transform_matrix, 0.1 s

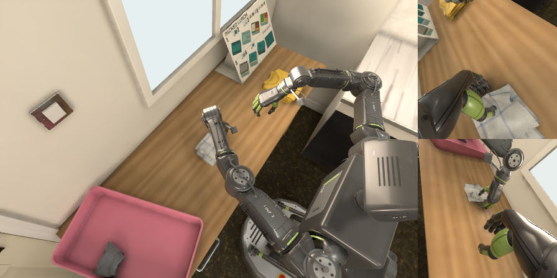R 448 -256 131, 0 0 -100, 70 71 0, 37, tips 15 21 125, 21 72 126, 4 72 126, -12 74 121, -28 75 109. L 566 -70 24, -2 35 -94, 1 94 35, 41, tips 15 -19 124, 21 -75 125, 4 -75 125, -12 -76 121, -28 -78 109. Base. Camera 275 387 980, 30 -39 -87, -80 -60 -1
right matrix: -0.710 0.704 0.004 0.448 0.704 0.710 -0.003 -0.256 -0.005 0.001 -1.000 0.131; gripper: 0.037; thumb: 0.015 0.021 0.125; index: 0.021 0.072 0.126; middle: 0.004 0.072 0.126; ring: -0.012 0.074 0.121; little: -0.028 0.075 0.109
left matrix: -1.000 0.007 -0.022 0.566 -0.001 0.935 0.353 -0.070 0.023 0.353 -0.935 0.024; gripper: 0.041; thumb: 0.015 -0.019 0.124; index: 0.021 -0.075 0.125; middle: 0.004 -0.075 0.125; ring: -0.012 -0.076 0.121; little: -0.028 -0.078 0.109
base: 0.000 0.000 0.000

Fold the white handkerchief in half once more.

right ring: -0.012 0.074 0.122; little: -0.027 0.075 0.109
left matrix: -1.000 0.007 -0.021 0.566 -0.001 0.935 0.353 -0.070 0.022 0.353 -0.935 0.037; gripper: 0.042; thumb: 0.015 -0.018 0.125; index: 0.021 -0.076 0.125; little: -0.028 -0.077 0.109
